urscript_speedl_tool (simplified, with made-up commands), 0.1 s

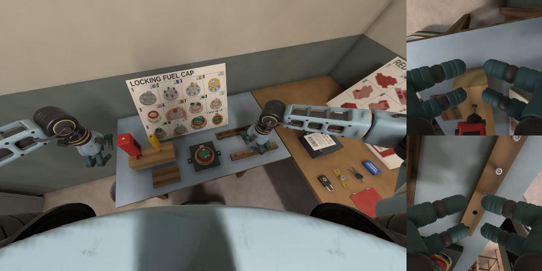R 220 569 280, 0 100 0, 62 0 -78, 12, tips 19 -14 109, 19 15 109, -19 15 109, -19 -15 109. L -381 518 212, 0 100 0, -9 0 100, 16, tips 19 16 109, 19 -16 109, -19 -16 109, -19 16 109. Base. Head 0 60. Camera 633, 0 87 50, 100 0 0

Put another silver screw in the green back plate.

right: speedl(in_tool([0.175, 0.102, 0.046, 0.02, -0.02, -0.23]), a=5)
right: rq_move(226)
right: set_thumb([0.000, 0.000, 0.000])
right: set_index([0.000, 0.000, 0.000])
right: set_middle([0.000, 0.000, 0.000])
right: set_ring([0.000, 0.000, 0.000])
left: speedl(in_tool([0.000, 0.000, 0.000, 0.00, 0.00, 0.00]), a=5)
left: rq_move(219)
left: set_thumb([0.000, 0.000, 0.000])
left: set_index([0.000, 0.000, 0.000])
left: set_middle([0.000, 0.000, 0.000])
left: set_ring([0.000, 0.000, 0.000])
set_base([0.000, 0.000, 0.00])
set_head([0.00, 0.00])
